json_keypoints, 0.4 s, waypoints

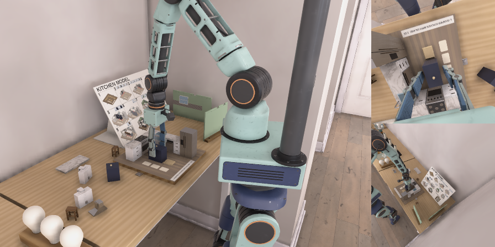R 359 -197 67, 1 0 -100, 36 93 0, 60. Base. Camera 92 839 662, 13 -90 -41, -99 -15 1
{"arm": {"points": [357.9, -196.9, 186.8, 344.3, -234.6, 66.7, 372.9, -159.4, 66.8]}, "base": [0.0, 0.0, 0.000]}

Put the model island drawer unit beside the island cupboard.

{"arm": {"points": [361.1, -192.7, 248.6, 349.1, -230.9, 128.5, 375.1, -154.8, 128.6]}}
